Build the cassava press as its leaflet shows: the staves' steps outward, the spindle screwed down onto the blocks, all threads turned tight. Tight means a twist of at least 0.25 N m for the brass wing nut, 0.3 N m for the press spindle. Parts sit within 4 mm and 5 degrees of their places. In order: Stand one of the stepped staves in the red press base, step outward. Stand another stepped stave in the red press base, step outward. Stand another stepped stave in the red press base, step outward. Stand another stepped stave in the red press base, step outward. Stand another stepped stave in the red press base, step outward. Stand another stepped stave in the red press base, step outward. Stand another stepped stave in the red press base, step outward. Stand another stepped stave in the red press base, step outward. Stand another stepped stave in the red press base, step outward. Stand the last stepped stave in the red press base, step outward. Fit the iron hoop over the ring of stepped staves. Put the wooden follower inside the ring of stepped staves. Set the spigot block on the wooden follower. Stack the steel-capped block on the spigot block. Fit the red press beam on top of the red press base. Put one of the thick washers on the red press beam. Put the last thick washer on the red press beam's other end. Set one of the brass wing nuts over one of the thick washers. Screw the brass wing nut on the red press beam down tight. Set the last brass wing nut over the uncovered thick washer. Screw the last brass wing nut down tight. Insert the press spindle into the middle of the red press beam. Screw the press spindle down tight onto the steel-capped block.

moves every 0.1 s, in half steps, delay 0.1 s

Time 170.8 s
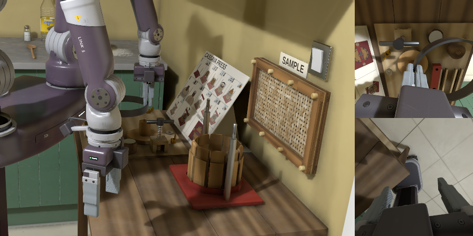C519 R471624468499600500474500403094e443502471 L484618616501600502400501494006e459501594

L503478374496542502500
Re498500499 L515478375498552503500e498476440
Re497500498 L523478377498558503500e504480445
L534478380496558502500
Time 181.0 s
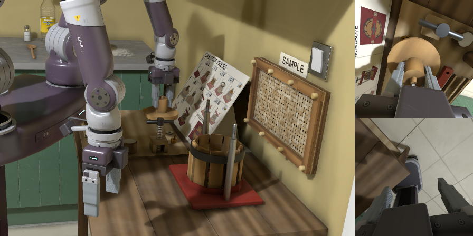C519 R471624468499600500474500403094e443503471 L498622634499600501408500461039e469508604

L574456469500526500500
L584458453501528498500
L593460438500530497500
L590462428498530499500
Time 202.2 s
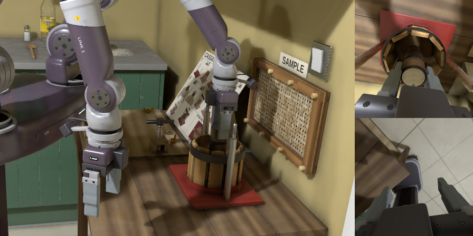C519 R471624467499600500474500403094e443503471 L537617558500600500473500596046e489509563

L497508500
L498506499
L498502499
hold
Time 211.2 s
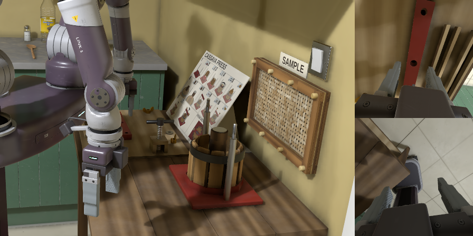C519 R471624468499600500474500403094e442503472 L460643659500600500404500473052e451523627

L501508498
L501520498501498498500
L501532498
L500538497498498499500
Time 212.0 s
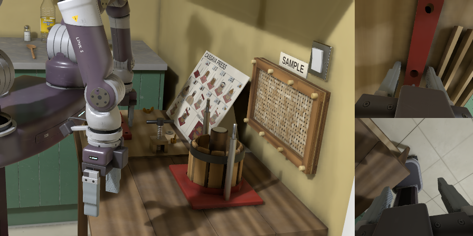C519 R471624468499600500474500403094e442503472 L460653659501600500404501471052e451531631

L500502497502500501460
L500498500500500500463
L500498500
L500496500
L500484500
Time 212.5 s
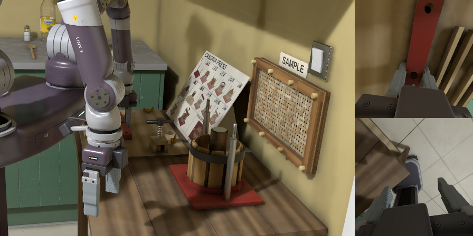C519 R471624468499600500474500403094e442503472 L460654659500600500404500472032e452532632

L504466498
L516450492
L532436484
L555428477
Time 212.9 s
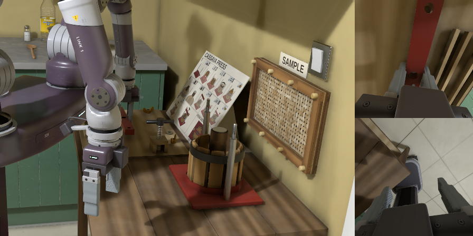C519 R471624468499600500474500403094e441503472 L462648658500600500404500471032e452528629

L575422471
L585418467
L591418464
L589426462
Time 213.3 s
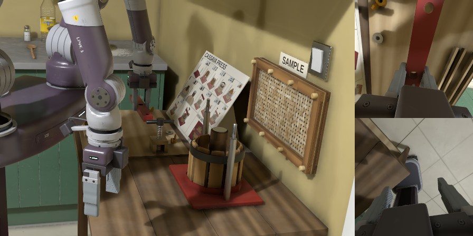C519 R471624468499600500474500403094e441503472 L479632651500600500404500471032e460516619

L588436461
L594446456
L603452448501500498500
L605454442
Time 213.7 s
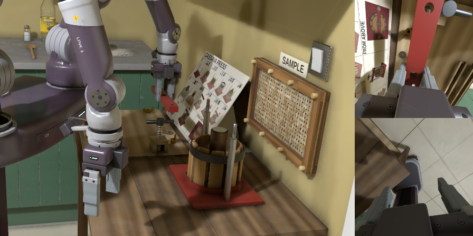C519 R471624468499600500474500403094e441503472 L500620641500600500404500471032e468510608

L600452435
L590448428500498497500
L582444422
L568446414
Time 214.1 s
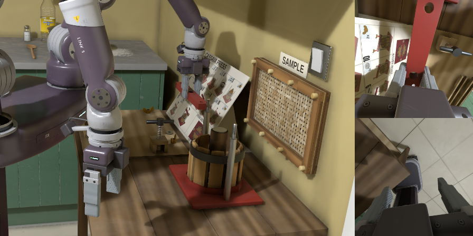C519 R471624468499600500474500403094e441503472 L521611626500600500405500469032e476508598

L555450408
L545452398500500500500
L538452391
L529452389
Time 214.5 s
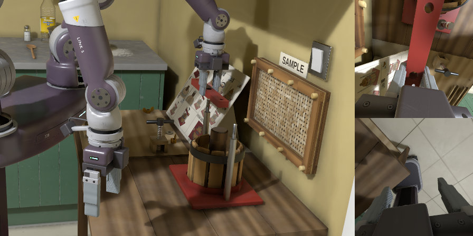C519 R471624468499600500474500403094e441503472 L533602605499600501405500469032e479504586

L521456393
L517468392498502499500
L511480390498504499500
L505484388498504499500
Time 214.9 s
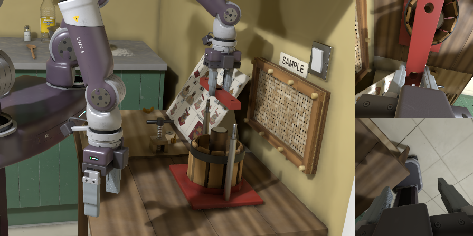C519 R471624468499600500474500403094e441503472 L537596581499600501405500470032e479501574

L500482392498504499500
L496482414498504499500
L493486440
L496500469498502499500
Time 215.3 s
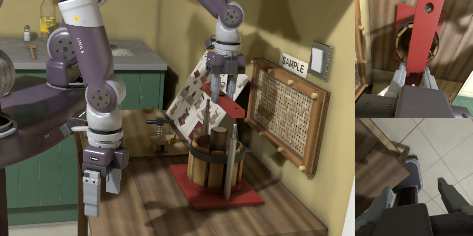C519 R471624467499600500474500403094e441503472 L537594560500600501404500472032e478500565

L497510490
L498506499
L498496499
hold
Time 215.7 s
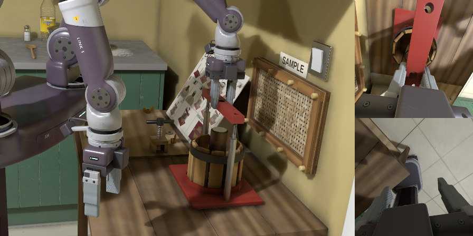C519 R471624468499600500474500403094e441503472 L537597558500600500404500473032e479501563

hold
hold
hold
L499494502
L499498502
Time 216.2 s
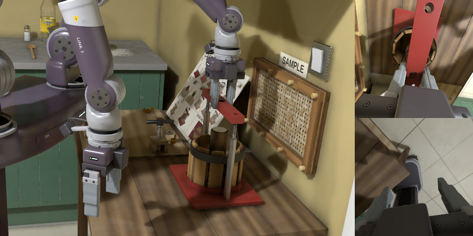C519 R471624467499600500474500403094e441503472 L537597558500600500404500473032e479501563

L499500502
L497500500
L497500500
L497502500
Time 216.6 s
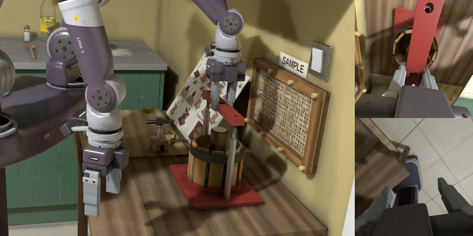C519 R471624468499600500474500403094e441503472 L537599558500600500404500473032e479502563

L497502500
L497500498
L497500498
L497500500
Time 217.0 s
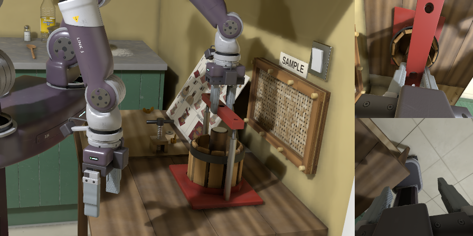C519 R471624468499600500474500403094e441503472 L537601558500600500404500473032e480503563

L497502500
L497502498
L497500498
L497500500
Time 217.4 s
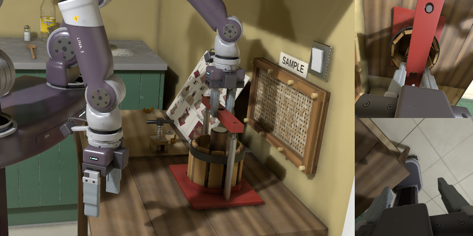C519 R471624468499600500474500403094e441503472 L537603558500600500404500473032e481504563

L497500500
L497502500
L497502498
L497500498
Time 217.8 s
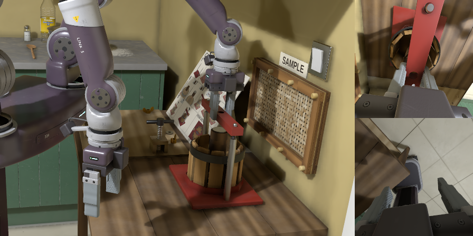C519 R471624467499600500474500403094e441503472 L537605558500600500404500473032e482505563

L497500500
L497502500
L497502500
L497500498
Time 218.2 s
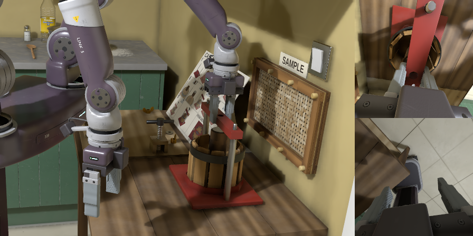C519 R471624467499600500474500403094e441503472 L537608558500600500404500473032e483506563

L497498498
L497496500500500500500
hold
hold
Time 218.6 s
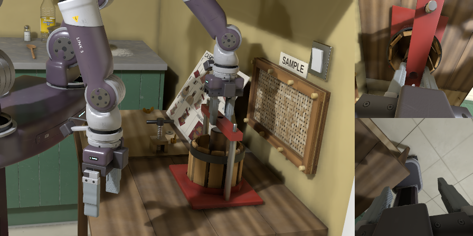C519 R471624467499600500474500403094e441503472 L537609558500600500404500473032e484506563

hold
L497492500
hold
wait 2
L498498499500500500514
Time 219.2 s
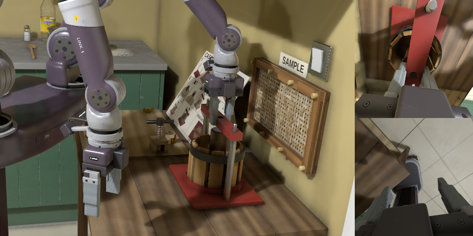C519 R471624467499600500474500403094e441503472 L537609558500600500404500473032e484506563

hold
hold
hold
L497494500
L497482500
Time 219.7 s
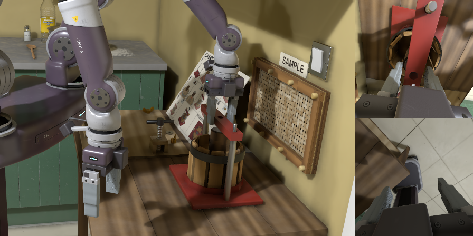C519 R471624467499600500474500403094e441503472 L537609558500600500404500473046e484506563

L496466499
L494450501
L497448510500496500503
L503464532500490500500
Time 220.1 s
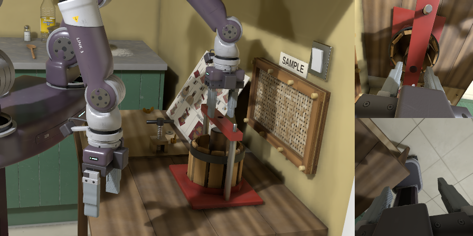C519 R471624467499600500474500403094e441503472 L537602558500600500404500473046e481503563

L505480559500482500500
L504486586500474500500
L502488607500468500500
L495492619502464501500
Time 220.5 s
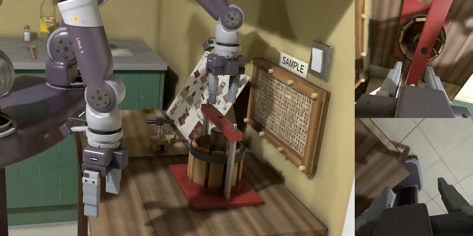C519 R471624467499600500474500403094e441503472 L538596570500600500408500460049e479501569

L482500622502464501500
L470512618503466500500
L458522614503466500500
L450532608501468498500
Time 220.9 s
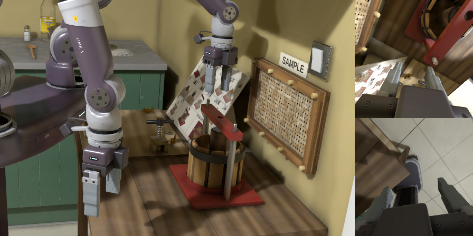C519 R471624468499600500474500403094e441503472 L536597597500600499422499437049e479502581

L444540603501470498500
L436542600502470501500
L432542596502468501500
L425542591503468500500
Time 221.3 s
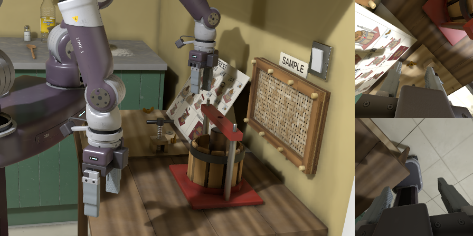C519 R471624468499600500474500403094e442503472 L525605621500600499439499421049e476505593

L420542588503470500500
L414542583502470501500
L411542580502468501500
L409540576504468501500
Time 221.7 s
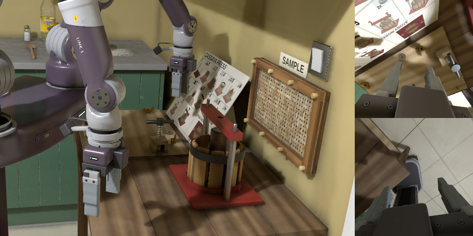C519 R471624468499600500474500403094e442503472 L508615641500600498460499408049e471509605

L407542572503468502500
L407542572502468501500
L406542574502470501500
L406540574503470500500
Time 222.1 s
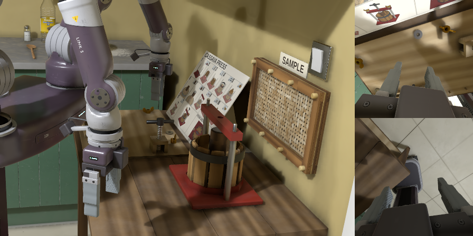C519 R471624468499600500474500403094e442503472 L488624658500600499484499401049e463515618

L405540571503472500500
L405542571503474502500
L407542572503474502500
L410542575502476501500
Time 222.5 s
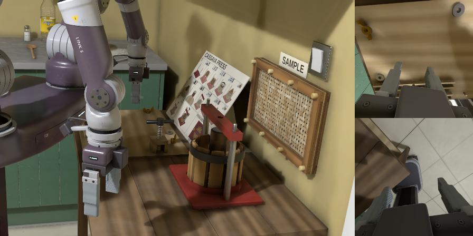C519 R471624468499600500474500403094e442503471 L468634675501600499505499400049e453525630

L414540573502478501500
L425536566502480501500
L439528554503484502500
L458520538504490501500
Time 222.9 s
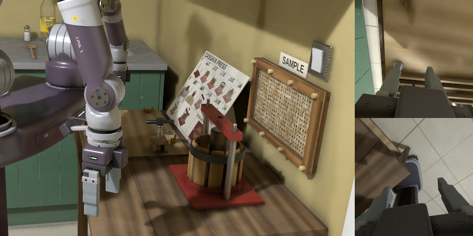C519 R471624468499600500474500403094e441503471 L450643691501600498522498403049e443538640

L477512523
L491504508502498501500
hold
hold
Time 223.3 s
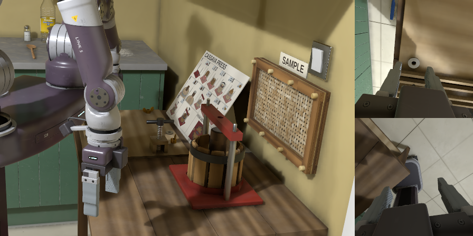C519 R471624468499600500474500403094e442503471 L444646697500600500527499404049e439545643

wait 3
L501498498
hold
hold
L500512497500500500486
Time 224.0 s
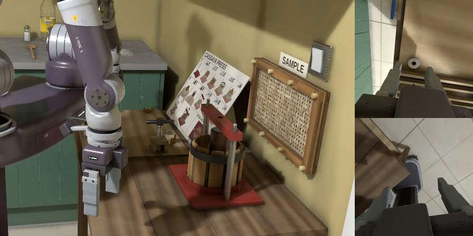C519 R471624468499600500474500403094e442503471 L444646697500600500527500404049e439544643

L498526496
L498530499
L498528499
L500520497
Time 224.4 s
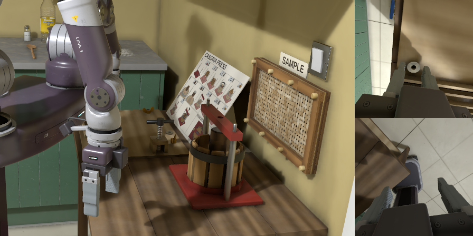C519 R471624468499600500474500403094e442503472 L444652697500600500527500404035e439548644

L500510497
L501504498
L500502500500500500465
L498500499
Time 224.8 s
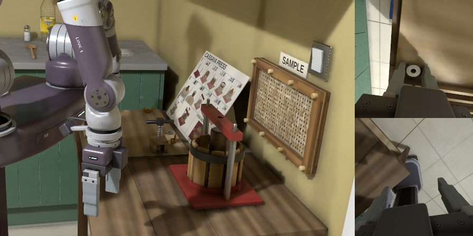C519 R471624468499600500474500403094e441503471 L444654697500600500527500404030e439551644

L500500497
L500500497
L500498497
L500486497
L500470497
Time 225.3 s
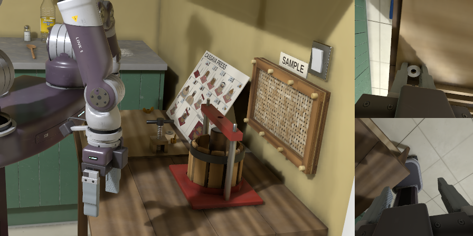C519 R471624468499600500474500403094e442503472 L444654697500600500527500404026e439551644

L503454492
L512444481500504500500
L530446460500510500500
L547454438500514500500
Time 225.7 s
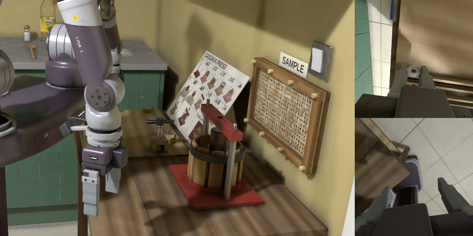C519 R471624468499600500474500403094e442503471 L446644694500600500525500403026e440543642

L561458423500518500500
L568458414497520500500
L568458411497522500500
L568460411497522500500
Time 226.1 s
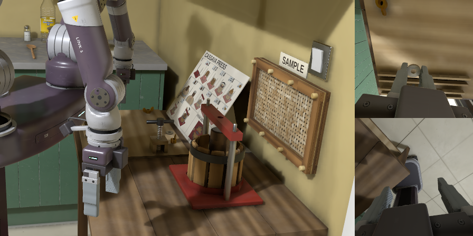C519 R471624468499600500474500403094e442503472 L459635677499600501512501401026e447527633

L569460409497522498500
L569458409497524498500
L568458411498526499500
L568460411497528500500
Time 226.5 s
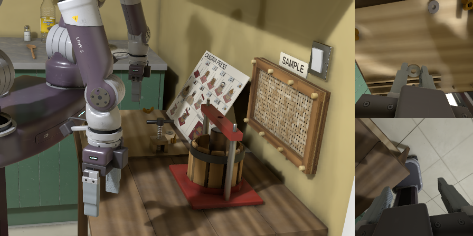C519 R471624468499600500474500403094e442503472 L474626657500600501494501400026e455514620

L568460411497528500500
L567460415498528499500
L558464424498526499500
L547470435497522498500
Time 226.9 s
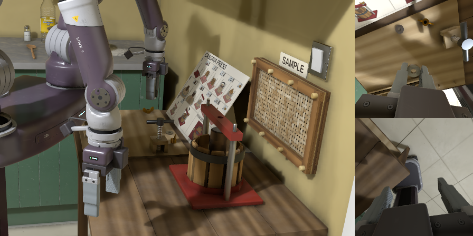C519 R471624468499600500474500403094e442503472 L488618639499600501473501404026e461506606

L535478454497516498500
L522486471498510499500
L511492486
hold
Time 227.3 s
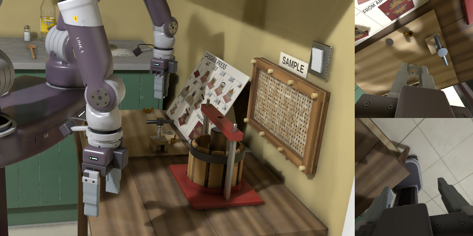C519 R471624468499600500474500403094e442503472 L495614630500600500463500407026e463502598

hold
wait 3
L498498503 B501499500
L497498508 B502496500
L497498510 B502493500
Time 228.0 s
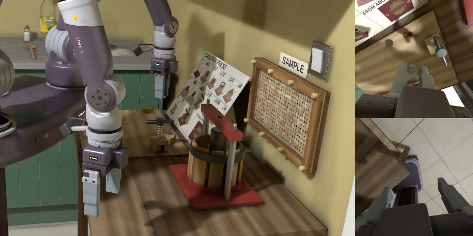C519 R471624467499600500474500403094e442503471 L495614630500600500463500407026e464502598

L496496515 B503491500
L494496521 B504490500
L495498524 B505488500
L495500526 B506487500
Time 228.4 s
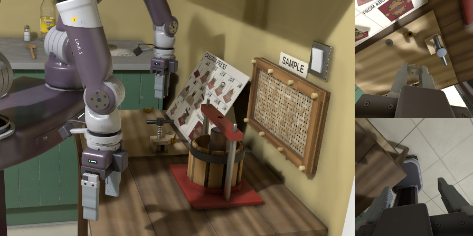C519 R471624463499600500474500403094e442503467 L495614630500600500463500407026e464503596

L495498526 B506487500
L498496526 B505487500
L495498524 B505488500
L493498522 B504489500
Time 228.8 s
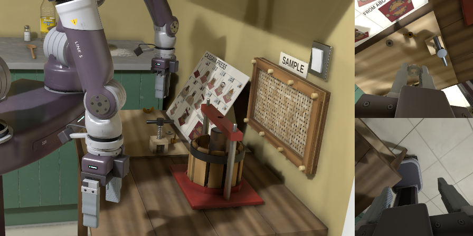C519 R472624457499600500474500403094e443503461 L495614630500600500463500407026e465505594

L495498519 B503491500
L496498515 B503493500
L497498508 B502495500
hold
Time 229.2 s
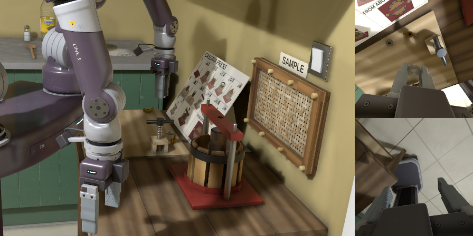C519 R473624453499600500474500403094e443503457 L495614630500600500463500407026e465506592

L497498500
hold
hold
hold
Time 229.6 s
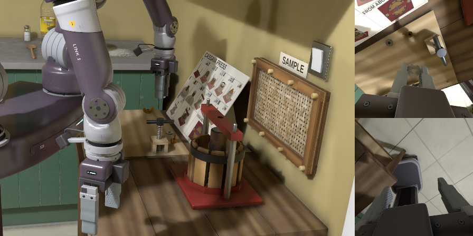C519 R473624452499600500474500403094e443503456 L495614630500600500463500407026e465506591

hold
L507492488500504500500
L515488477500508500500
L528482461500514500500
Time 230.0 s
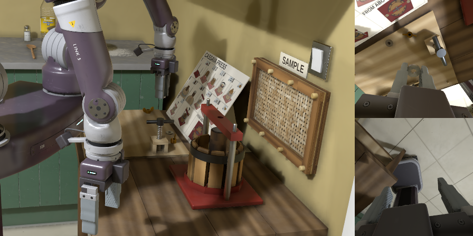C519 R473624452499600500474500403094e443503456 L496614629500600500462500408026e465506591

L540474445500518500500
L553466430500524500500
L560462418498530499500
L564460413498530499500
